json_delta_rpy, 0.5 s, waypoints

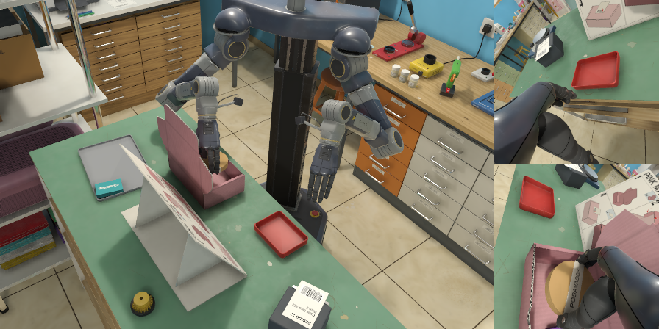R 461 -135 104, 0 0 -100, 92 40 0, 84, tips 15 -1 124, 24 98 125, 6 97 125, -10 42 56, -22 42 51. L 458 202 100, 0 0 -100, -100 0 0, 96, tips 15 12 123, 21 -106 124, 4 -106 125, -13 -107 122, -28 -104 102. Base. Camera 1471 285 1068, -71 -22 -67, -31 95 3

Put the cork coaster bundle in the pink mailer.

{"right": {"position": {"x": 0.9, "y": 0.6, "z": -44.8}, "grip": 0.72, "thumb": {"thumb_x": 0.1, "thumb_y": 17.2, "thumb_z": 0.9}, "index": {"index_x": -0.9, "index_y": -9.4, "index_z": 1.0}, "middle": {"middle_x": 0.0, "middle_y": -8.4, "middle_z": 0.1}, "ring": {"ring_x": -0.5, "ring_y": -0.5, "ring_z": 0.7}, "little": {"little_x": 0.4, "little_y": 0.0, "little_z": -0.1}}, "left": {"position": {"x": 0.0, "y": 0.1, "z": 0.0}}, "base": {"forward": -0.1, "left": 0.2, "turn_left": 0.0}}
